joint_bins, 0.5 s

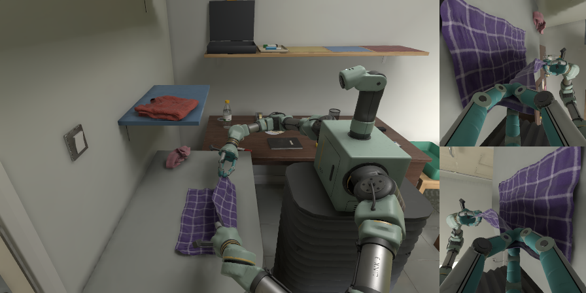R joints 51 64 -56 110 -74 50 -47, 485 -174 890, 26 86 -44, -42 -31 -85, 0, tips 0 -3 147, 7 4 149, -8 7 148. L joints 57 65 -66 112 -70 45 -46, 477 158 890, 25 -86 -44, 41 -32 85, 0, tips 0 5 149, 3 -5 148, -10 -6 148. Torso joints 265. Base. Camera 434 768 1543, 5 -88 -48, -100 -5 -2

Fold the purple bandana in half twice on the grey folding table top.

142 117 120 108 126 147 151 68 128 128 128 128 128 128 128 128 128 139 118 122 110 128 144 151 70 128 128 128 128 128 128 128 128 128 128 128 128 128
